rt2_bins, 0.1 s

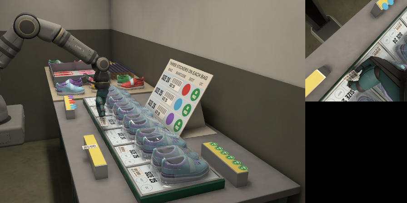R 482 -82 64, -5 -76 -65, 4 65 -76, 11, tips 12 23 104, 12 57 105, 6 36 62. Base. Camera 237 -1259 505, 35 89 -30, 93 -37 1

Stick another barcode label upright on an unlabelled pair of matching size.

0 128 128 128 128 128 128 220 128 128 128 128 128 128 128 128 128 129 125 128
